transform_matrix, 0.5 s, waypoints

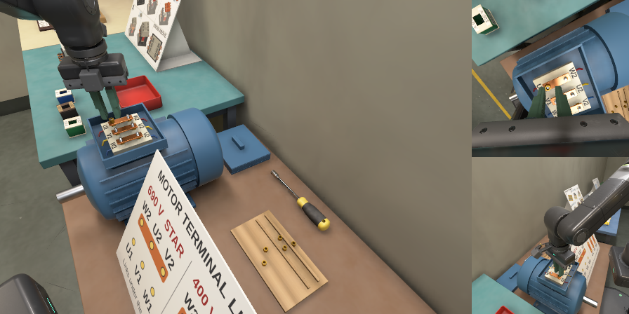R 445 266 270, 0 0 -100, 81 -59 0, 16. Base. Camera 270 -278 629, 52 49 -70, 69 -72 1
matrix: 0.586 0.811 -0.001 0.445 0.811 -0.586 -0.002 0.266 -0.003 0.000 -1.000 0.270; gripper: 0.016
base: 0.000 0.000 0.000

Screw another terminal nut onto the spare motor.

matrix: 0.087 0.996 0.000 0.488 0.996 -0.087 0.004 0.164 0.004 -0.001 -1.000 0.310; gripper: 0.019
